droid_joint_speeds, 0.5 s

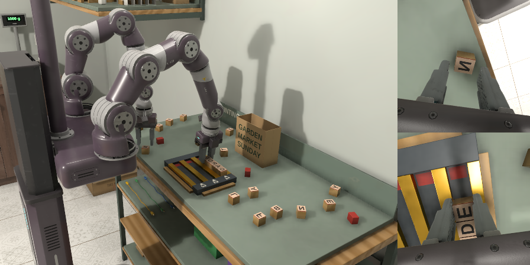R joints -8 36 26 94 27 24 74, 451 -90 860, 1 19 -98, 100 -1 1, 29. L joints -10 9 48 116 1 8 65, 301 145 870, -1 0 -100, -83 56 1, 44. Torso joints 719. Base. Camera -264 -1144 1526, 50 77 -40, 84 -54 2

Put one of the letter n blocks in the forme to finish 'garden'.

[-0.01, 0.00, -0.01, 0.01, -0.03, 0.00, 0.04, 0.59, -0.02, 0.11, 0.13, -0.12, -0.19, -0.12, 0.20, 0.96, 0.000, 0.000, 0.000, 0.000]
